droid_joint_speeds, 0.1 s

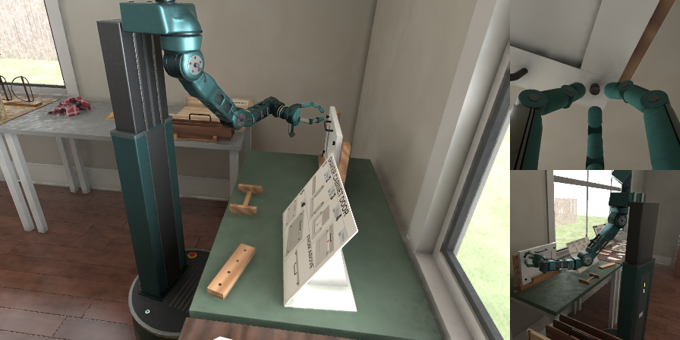R joints -72 38 57 -84 -100 3, 472 463 241, 97 22 0, -22 96 17, 27, tips 0 -22 153, 19 11 152, -19 11 153. Torso joints 656. Base. Camera 688 -969 712, -30 83 -47, 94 35 2

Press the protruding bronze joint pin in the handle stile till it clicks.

[0.02, 0.04, -0.09, 0.01, 0.02, 0.04, 0.87, 0.000, 0.040, 0.000, -0.043, -0.018, -0.001, 0.040, -0.030, 0.000, 0.000, 0.000, 0.000, 0.00]
